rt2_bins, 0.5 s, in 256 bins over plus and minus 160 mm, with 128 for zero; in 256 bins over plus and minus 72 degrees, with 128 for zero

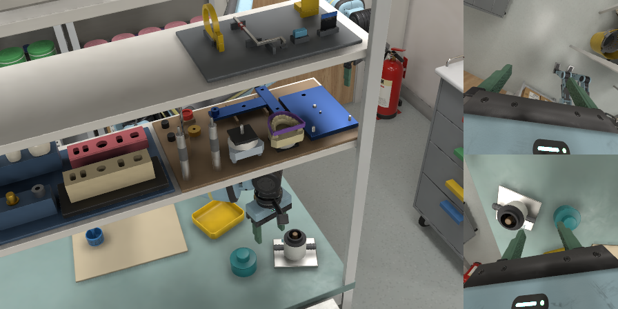R 614 -246 119, -1 0 -100, -18 -98 0, 64. L 377 466 164, 0 0 -100, 0 -100 0, 110. Base. Camera 1254 -899 1161, -58 50 -64, 69 72 -7

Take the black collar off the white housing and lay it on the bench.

0 156 171 132 128 128 111 106 128 128 128 128 128 128 0 128 128 128
